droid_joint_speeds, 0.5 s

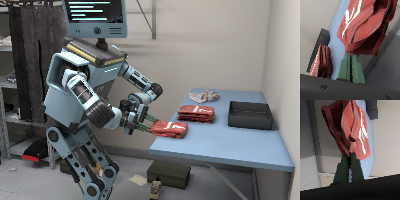R joints 93 37 -124 136 -29 -87 15, 412 -93 845, 89 31 -34, 31 12 94, 7. L joints 79 23 -109 128 -29 -106 24, 413 52 848, 95 -7 -29, -30 -25 -92, 3. Torso joints 412. Base. Camera 839 -1424 1361, -29 92 -25, 95 30 0

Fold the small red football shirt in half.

[0.00, 0.00, 0.00, 0.00, 0.00, 0.00, 0.00, 0.93, -0.03, 0.03, 0.07, 0.03, -0.01, 0.02, -0.07, 0.84, -0.001, 0.000, 0.000, 0.000]
